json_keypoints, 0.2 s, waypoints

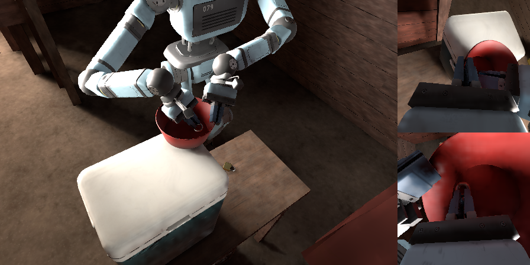R 582 -432 484, 40 40 -82, 21 -92 -34, 7. L 633 -382 516, 60 -58 -55, -54 -80 25, 5. Camera 1025 -732 1089, -51 37 -78, 55 83 4
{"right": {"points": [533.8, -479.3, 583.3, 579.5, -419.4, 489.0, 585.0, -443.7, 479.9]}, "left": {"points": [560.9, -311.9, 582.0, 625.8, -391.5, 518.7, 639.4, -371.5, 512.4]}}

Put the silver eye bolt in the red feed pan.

{"right": {"points": [535.9, -475.6, 572.0, 582.6, -418.7, 476.7, 586.7, -437.2, 469.8]}, "left": {"points": [560.7, -312.1, 582.0, 626.9, -389.7, 518.1, 637.8, -373.7, 513.0]}}
